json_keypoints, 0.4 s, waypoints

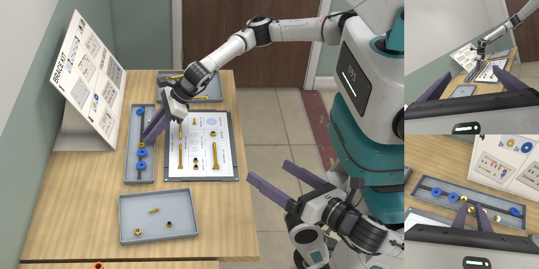R 655 -204 24, 58 7 -81, 12 -99 0, 27. L 364 163 214, 60 -80 -7, -77 -55 -33, 128. Camera 619 926 1017, -9 -75 -66, -100 10 2
{"right": {"points": [585.3, -212.2, 121.6, 652.0, -180.5, 24.1, 657.7, -227.1, 24.2]}, "left": {"points": [292.0, 258.7, 222.0, 307.3, 122.4, 189.5, 421.0, 204.0, 237.7]}}

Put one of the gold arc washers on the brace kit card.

{"right": {"points": [586.4, -211.5, 118.1, 654.9, -193.2, 20.7, 657.3, -213.0, 20.8]}, "left": {"points": [292.0, 258.7, 222.0, 307.3, 122.4, 189.4, 420.9, 204.0, 237.7]}}
